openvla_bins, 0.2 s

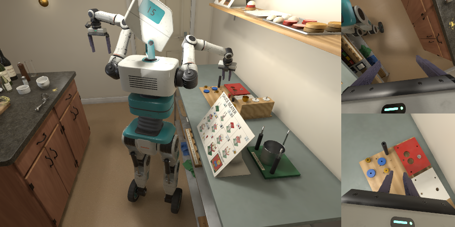R 455 -285 1604, 19 54 82, 89 25 -37, 36. L -530 -480 1511, 1 83 56, -96 -15 23, 128. Base. Camera 835, -1 -83 -56

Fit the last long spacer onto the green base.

125 110 161 130 120 120 71 128 128 128 128 128 128 255 128 128 128
